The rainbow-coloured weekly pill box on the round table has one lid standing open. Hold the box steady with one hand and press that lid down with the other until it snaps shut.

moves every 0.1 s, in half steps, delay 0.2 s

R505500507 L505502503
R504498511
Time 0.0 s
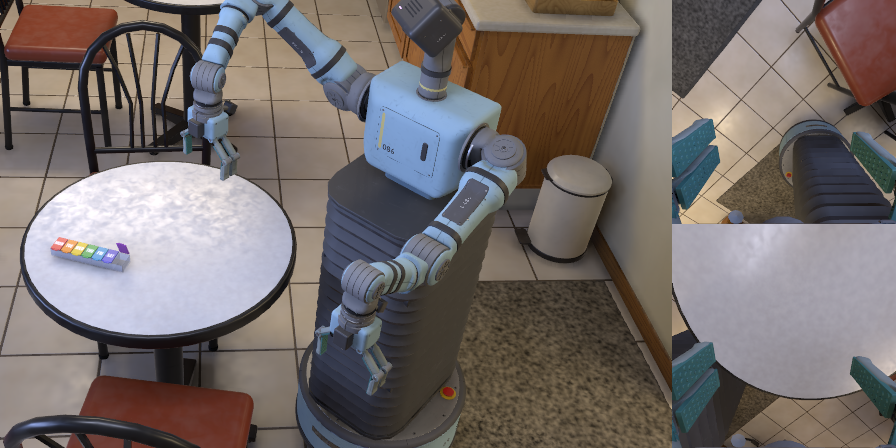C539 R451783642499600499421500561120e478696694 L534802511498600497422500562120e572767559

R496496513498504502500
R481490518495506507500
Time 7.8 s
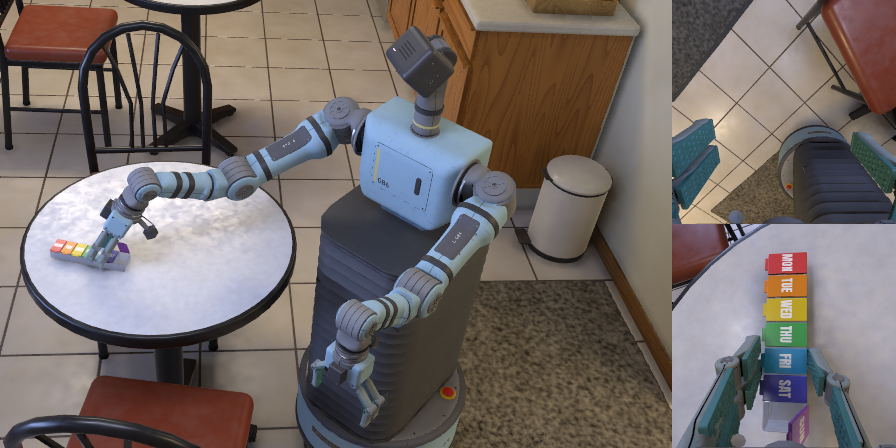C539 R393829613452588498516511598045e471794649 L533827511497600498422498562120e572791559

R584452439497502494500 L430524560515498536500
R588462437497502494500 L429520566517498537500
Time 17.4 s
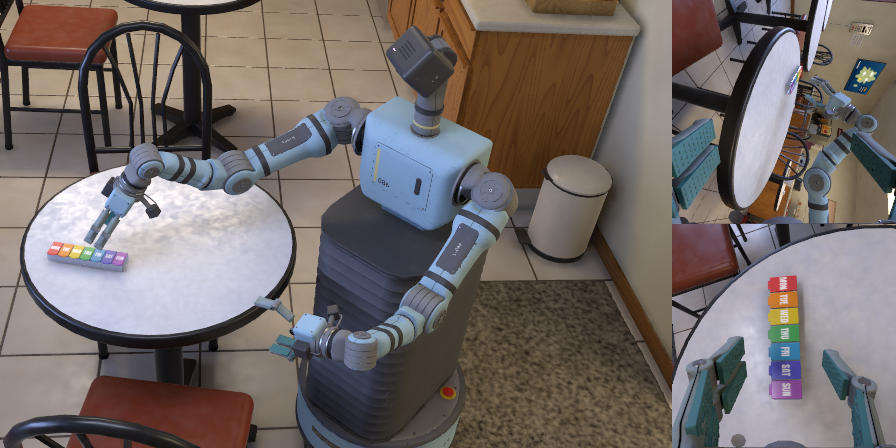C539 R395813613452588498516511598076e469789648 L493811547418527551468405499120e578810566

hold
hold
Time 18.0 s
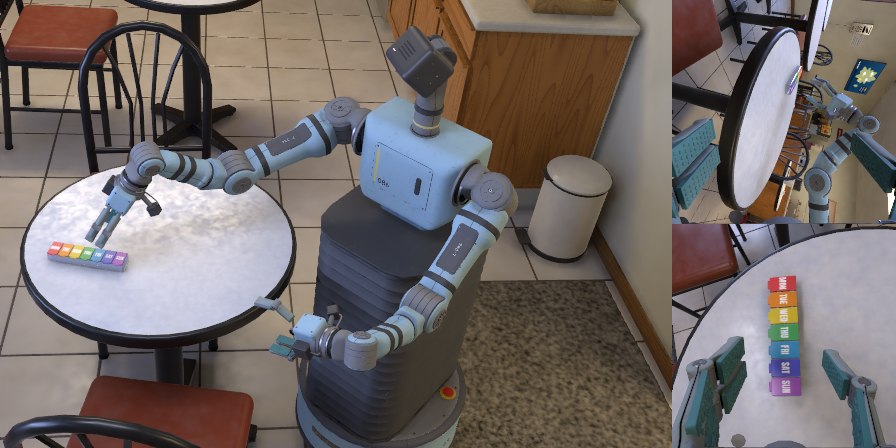C539 R395813613453588498516511598076e469789648 L493811547418527551468405499120e579810566

hold
hold
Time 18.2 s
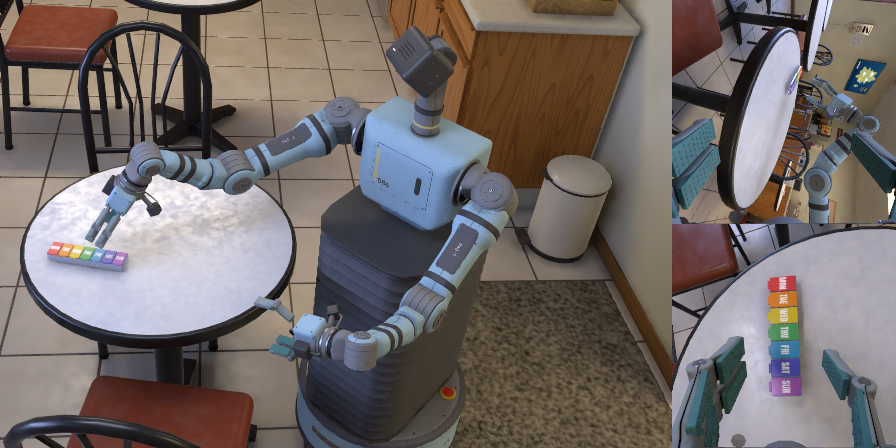C539 R395813613453588498516511598076e469789648 L493811547418527551468405499120e579810566

hold
hold
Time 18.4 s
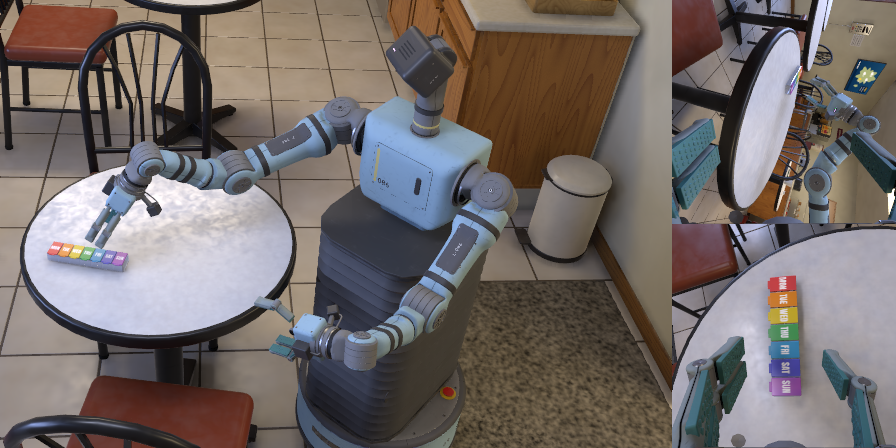C539 R395813613453588498516511598076e469789648 L493811547418527551468405499120e579810566

done
